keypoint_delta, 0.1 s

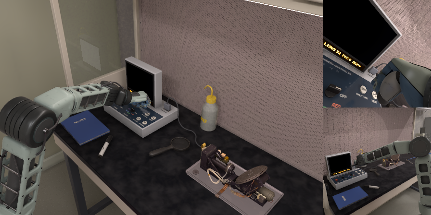R -69 732 1095, 36 91 20, 79 -41 45, 0, tips 18 37 67, 15 39 104, 5 36 63, -8 34 55, -18 32 50. Camera 837, 0 56 83, 100 -1 0

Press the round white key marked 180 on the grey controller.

R480473489t500500500i499501501m500500501r500500500l500500500
